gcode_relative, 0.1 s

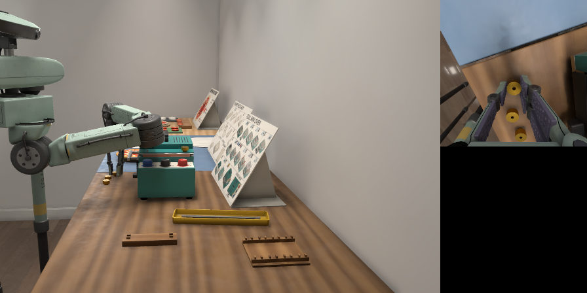R 246 414 22, 0 0 -100, 99 16 0, 25. Base. Camera 1199 -1028 473, -32 93 -20, 94 33 2

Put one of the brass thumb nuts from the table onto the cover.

G91 G1 X0.0 Y0.0 Z11.0 A0.0 B0.0 C3.3 S19.9
